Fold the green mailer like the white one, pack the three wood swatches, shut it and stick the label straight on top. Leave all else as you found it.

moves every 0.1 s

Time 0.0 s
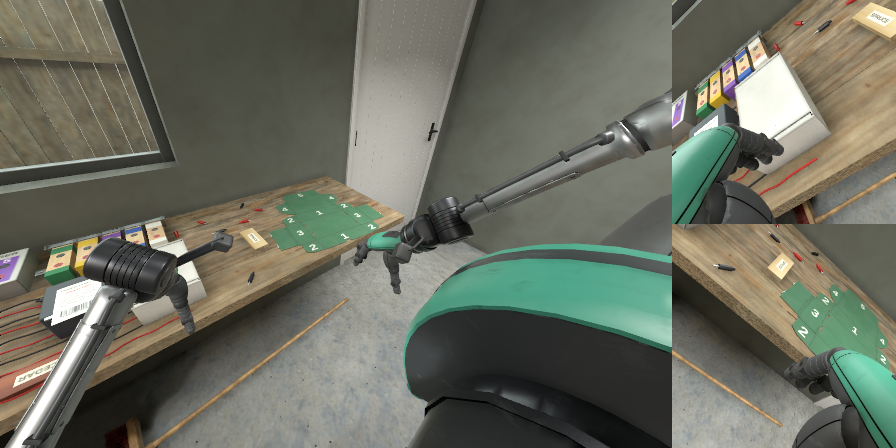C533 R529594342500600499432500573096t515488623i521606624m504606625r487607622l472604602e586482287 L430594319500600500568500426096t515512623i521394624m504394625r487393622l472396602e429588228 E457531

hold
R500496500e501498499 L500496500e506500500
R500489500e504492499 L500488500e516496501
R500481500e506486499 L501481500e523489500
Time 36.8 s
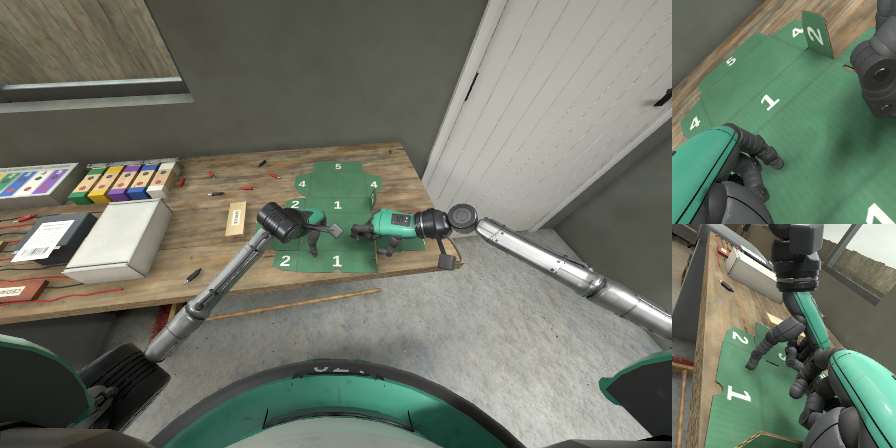C551 R519616325460592504412460526032t516515608i516579609m506544574r490540566l479539560e613568257 L490625337510599498476500403051t516498625i515408626m506456574r490460566l479461560e424596253 E501550

R518502502
R511502502
R504502502 Lt506498500
hold
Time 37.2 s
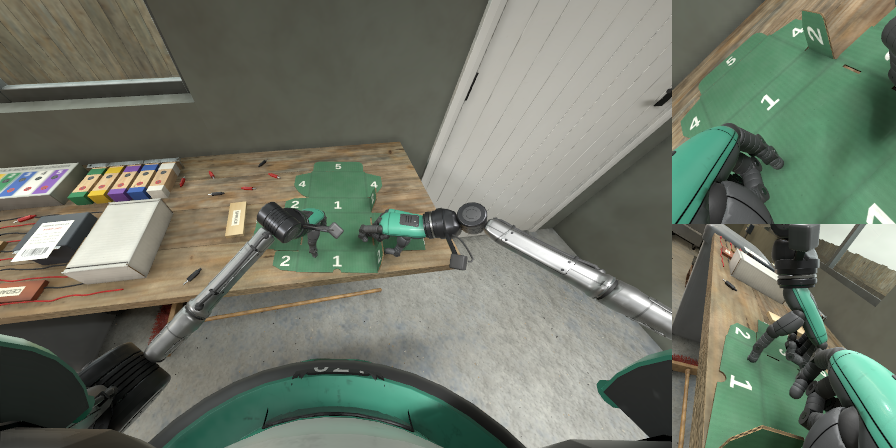C551 R523617325460592503412460525032t516515608i516579609m506544574r490540566l479539560e614567255 L490625337510599498476500403051t516498625i515408626m506456574r490460566l479461560e423596253 E501550

hold
Li500500499
hold
Lt505498500
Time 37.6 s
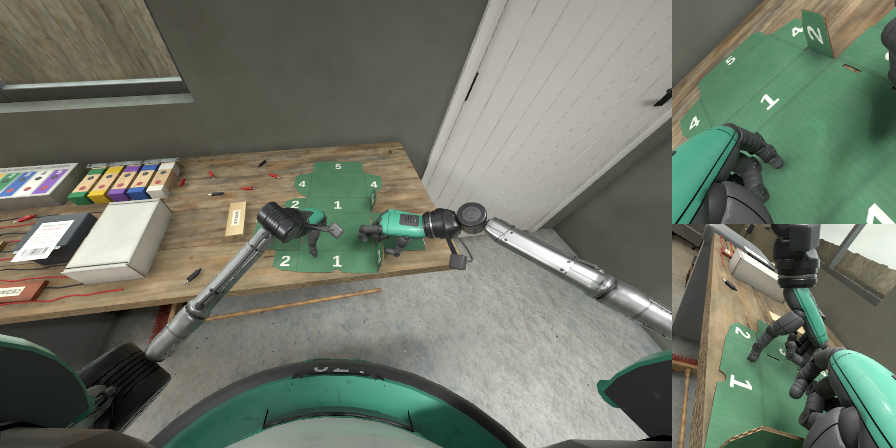C551 R523617325460592503412461525032t516515608i516579609m506544574r490540566l479539560e614568255 L490626337510599497476500403052t516499624i515408625m506456574r490460566l479461560e424596253 E501550

R500500501
Li500501501
Lt505497501
hold
Lt505497501i500501501
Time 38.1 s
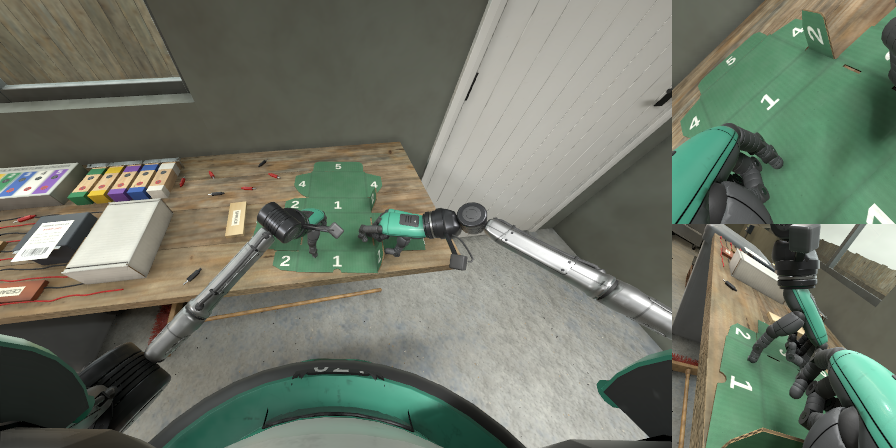C551 R523617325460592503412460525032t516515608i516579609m506544574r490540566l479539560e614567255 L490625337510599498476500403052t516499624i515408625m506456574r490460566l479461560e424596253 E501550

hold
R502495502 L500510498
R505484502 L500497499t504496501
R510474505500499499500 L504489509497497500500
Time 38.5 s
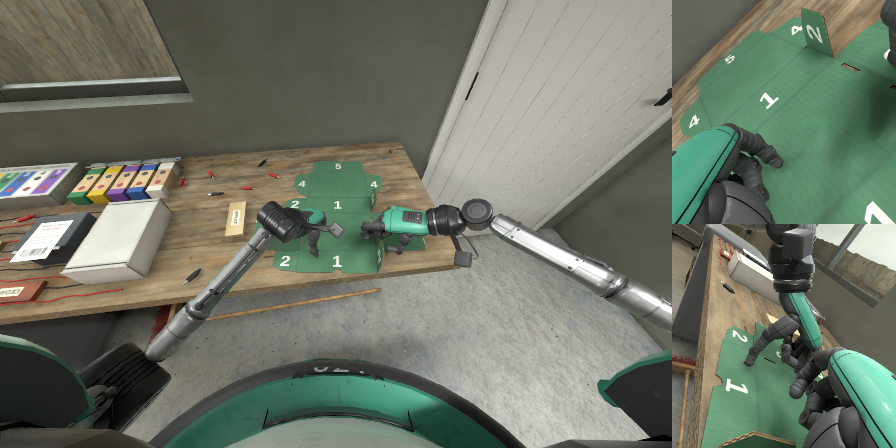C552 R524612325460592503412461526032t516515608i516579609m506544574r490540566l479539560e615566254 L490624336510599496477498403049t520496625i515408626m506456574r490460566l479461560e424596252 E501550

R517467507500499498500e510480503 L511487527498492498500t498500500i500503501
R525474513500498495500 L512497531499491497500t496502500i500501500
R532490521500496492500 L508512521500494498500t496503499
R535505527500495490500 L503521508i500499499
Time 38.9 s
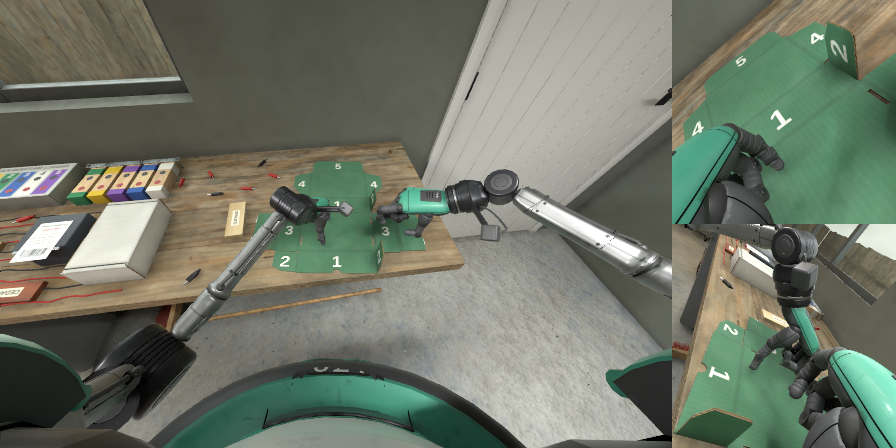C552 R535605331468595502408468522032t516515608i516579609m506544574r490540566l479539560e618560256 L493625346513599496486498401049t516497625i515410626m506456574r490460566l479461560e431595259 E501550

R536509529501494489500 L500519502
R536510529501494489500 L499518498
R536511530500495489500 Li501496500
R534517527500494489500 Li500495500
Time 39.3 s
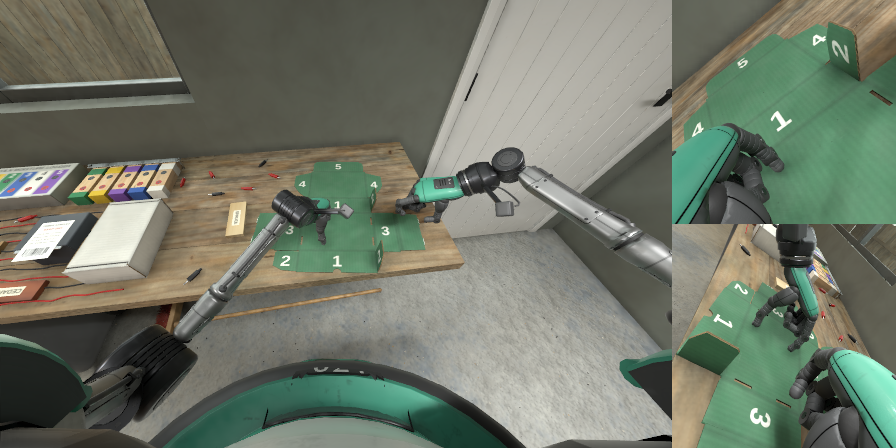C551 R550610343482598501403482514032t516515608i516579609m506544574r490540566l479539560e614561265 L494625348514599498486500401049t515498624i515411625m506456574r490460566l479461560e431596260 E501550

R531524521501493491500 Li501495500
R523533512501492493500 Li501494500
R514539502500492496500e491507508 L498517498t499500501i501493500
R505538497500493498500 Li501492500
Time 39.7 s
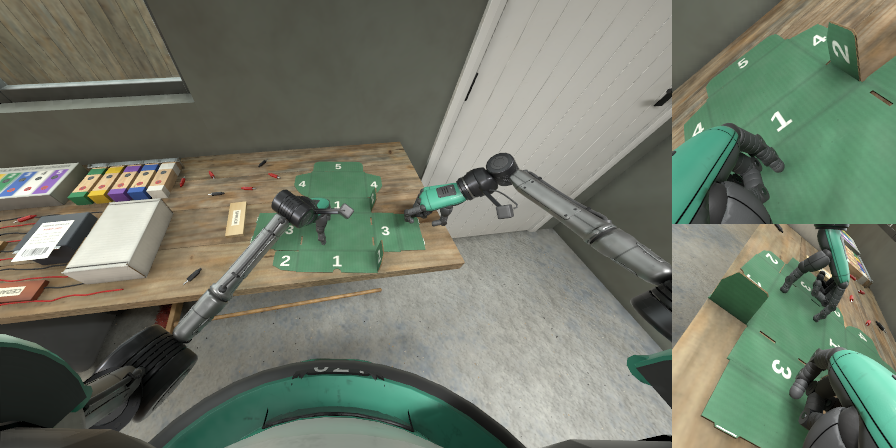C551 R558623346490599500401490502032t516515608i516579609m506544574r490540566l479539560e609563270 L494625348514599498486500401049t516498624i515412625m506456574r490460566l479461560e431596259 E501550

R502530498500496500500
R500521501 Li501491499
R500514502 Li501490499
R500509503
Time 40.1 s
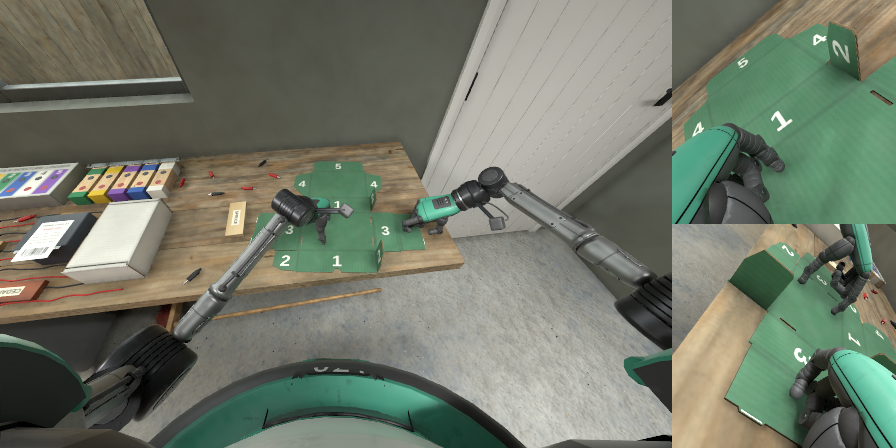C551 R558630345489599500401489500032t516515608i516579609m506544574r490540566l479539560e607566271 L494625348514599498486500401048t516497625i515411626m506456574r490460566l479461560e431596260 E501550

R500505502 Li501489499
Rt500500501 Lt498501499i500495499
Li501500500
Rt499499501 Li500502500
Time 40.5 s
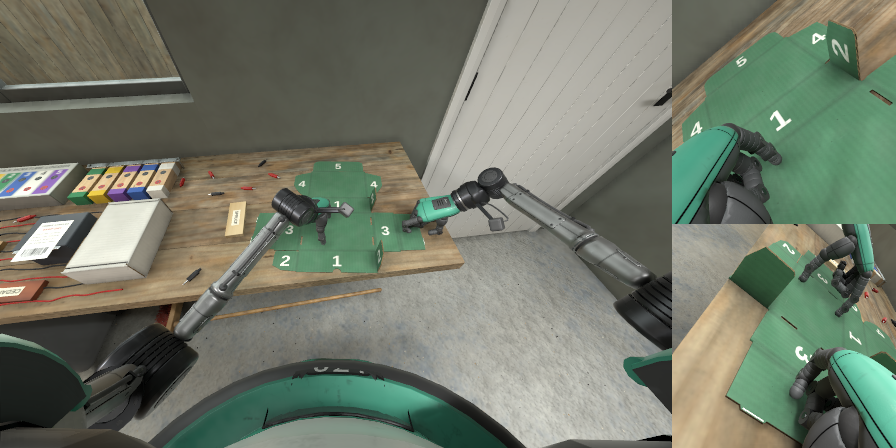C551 R559631345490599501401490500031t516515608i516579609m506544574r490540566l479539560e607566271 L494625348514599497486499401054t515498624i515403625m506456574r490460566l479461560e432595260 E501550

R498502502 Lt498501500i500503501
R493503503t499499501 Li500504501
R487503503 Li500505501
R486503503t499499502 Li500506501
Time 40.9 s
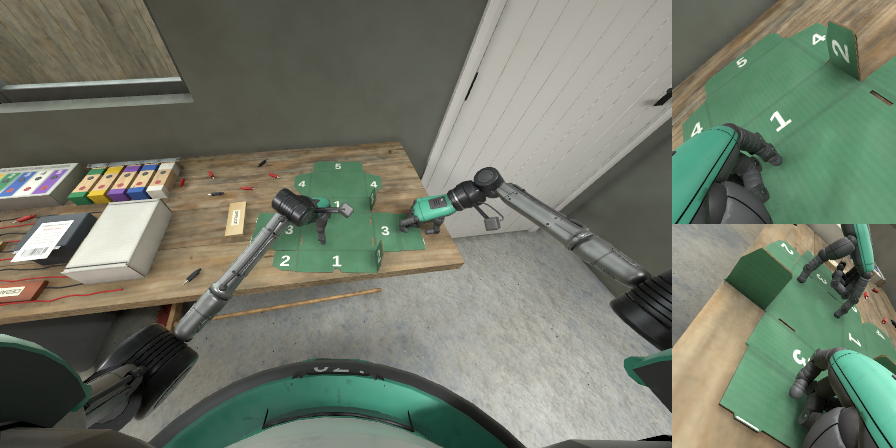C551 R556630346490599501401490500032t515515608i516579609m506544574r490540566l479539560e606566271 L494625348514599498486499401054t515499624i515403625m506456574r490460566l479461560e431596260 E501550

R489503502 Li500507501
R493503501 Lt498499501
R494502501499500501500 Li500508501
R496500501499500508500 Li501509501
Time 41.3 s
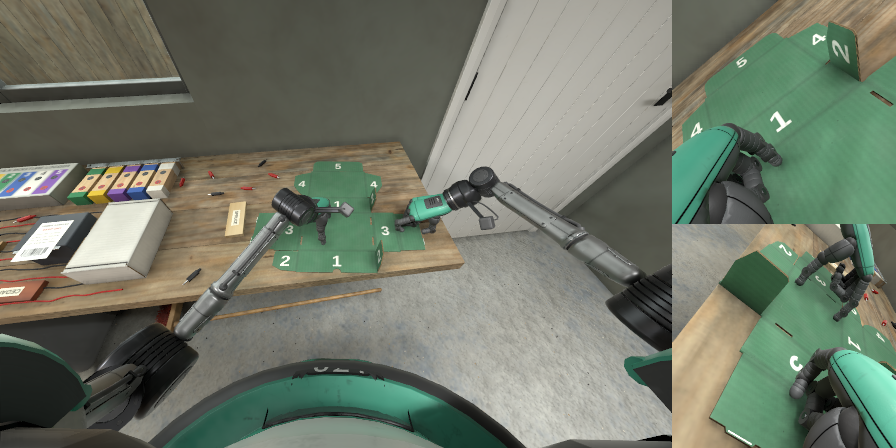C551 R553630346489599501401489500032t515514609i516579609m506544574r490540566l479539560e605566271 L494625348514599497486499401054t515499625i515404625m506456574r490460566l479461560e432595260 E501550

R498497501500500515500t501500501 Li501510501
R501494501500500519500 Lt498498500
R501492501500500519500 Li501510501
R501491501500500519500t501501499 Lt498497500i501511501
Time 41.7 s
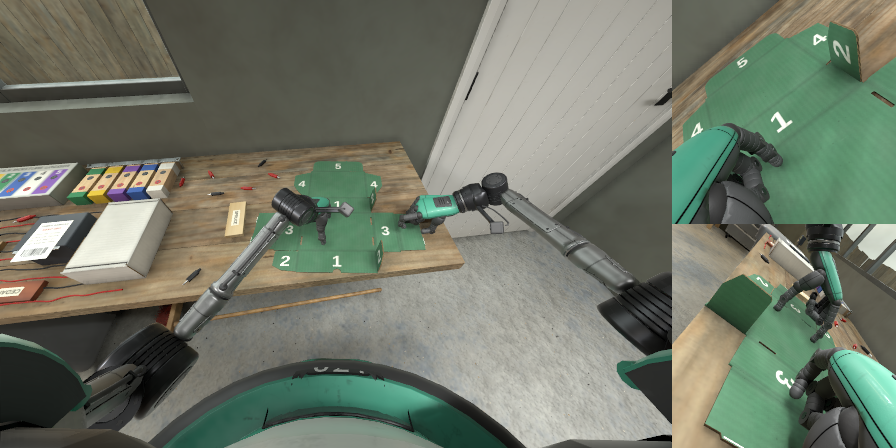C551 R553627346465594500406465500034t515513610i516579609m506544574r490540566l479539560e604569270 L494625348514599498486500401054t515500624i515405625m506456574r490460566l479461560e431595260 E501550

R501489501500500519500 Lt498496500
R499487501500500519500t501502499 Li500512501
R496485501500500518500t501502499
R491484501500499512500t501503499 Lt497495500i500513501
